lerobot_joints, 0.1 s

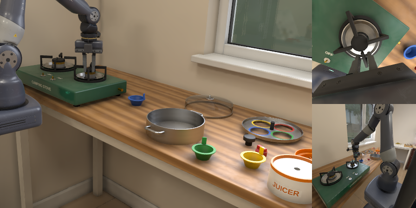R joints -2 22 103 0 55 -50, 426 11 973, 0 0 -100, 78 -62 0, 23. Torso joints 508. Base. Camera -388 -1279 1350, 65 69 -33, 74 -67 5
{"j1.pos": -1.6, "j2.pos": 21.8, "j3.pos": 103.1, "j4.pos": 0.1, "j5.pos": 55.3, "j6.pos": -50.0, "grip.pos": 20, "t1.pos": 508.3, "forward.pos": 0.0, "left.pos": 0.0, "turn_left.pos": 0.0}

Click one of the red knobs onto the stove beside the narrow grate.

{"j1.pos": -1.6, "j2.pos": 20.7, "j3.pos": 102.4, "j4.pos": 0.1, "j5.pos": 57.0, "j6.pos": -49.8, "grip.pos": 20, "t1.pos": 508.2, "forward.pos": 0.0, "left.pos": 0.0, "turn_left.pos": 0.0}
